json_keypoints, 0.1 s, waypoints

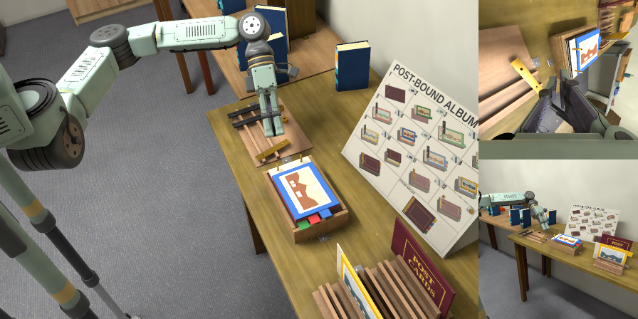R 683 -95 95, -31 -64 -70, -35 -61 71, 6. Camera 281 -781 817, 28 65 -71, 84 -53 -15
{"arm": {"points": [719.8, -18.1, 179.6, 687.4, -87.0, 86.1, 678.5, -102.7, 104.2]}}

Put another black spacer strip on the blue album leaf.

{"arm": {"points": [694.6, -7.8, 201.8, 690.2, -55.0, 90.6, 680.0, -77.1, 103.9]}}
